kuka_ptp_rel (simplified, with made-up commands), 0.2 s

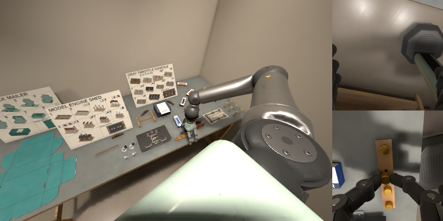R joints 85 73 -120 116 -60 -16 -42, 362 -392 49, -1 -1 -100, -99 16 0, 8, tips 0 -16 144, 23 78 145, 0 9 146, -23 80 145. L joints 12 146 -25 128 -48 37 -146, 317 482 384, 0 0 -100, 0 -100 0, 126, tips 0 76 145, 23 -74 147, 0 -74 147, -23 -74 147. Torso joints 867. Base. Head -34 49. Camera 117 -45 741, 54 -37 -75, -57 -82 0

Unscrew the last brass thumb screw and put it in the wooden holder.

R: PTP_REL {A1 -0.33, A2 0.00, A3 -0.16, A4 -0.13, A5 0.49, A6 -0.21, A7 -0.23}
R: GRIP(0.0)
L: PTP_REL {A1 0.20, A2 0.06, A3 -0.10, A4 0.14, A5 -0.01, A6 -0.01, A7 -0.02}
